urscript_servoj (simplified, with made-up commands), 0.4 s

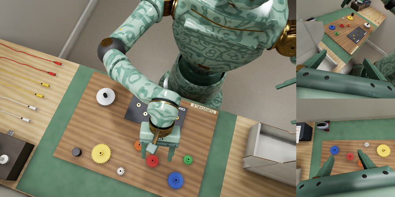R joints 108 19 -71 82 103 -109 -100, 665 -61 1010, 48 13 -87, 26 -96 0, 70. L joints 31 61 38 140 -103 116 -35, 364 271 1053, 42 -65 -63, -82 -57 4, 110. Torso joints 190. Base. Camera 764 -58 1739, -34 -12 -93, -37 93 1
right: servoj([1.8922, 0.3304, -1.2339, 1.4384, 1.7995, -1.9067, -1.7487])
right: rq_move(93)
left: servoj([0.5351, 1.0578, 0.6615, 2.4518, -1.7922, 2.0331, -0.6195])
left: rq_move(0)
set_torso([0.190])
set_base([0.000, 0.000, 0.0000])

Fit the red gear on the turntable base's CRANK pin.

right: servoj([1.8439, 0.3190, -1.3516, 1.4918, 1.6742, -1.9074, -1.4250])
right: rq_move(186)
set_base([0.000, 0.000, -0.0003])
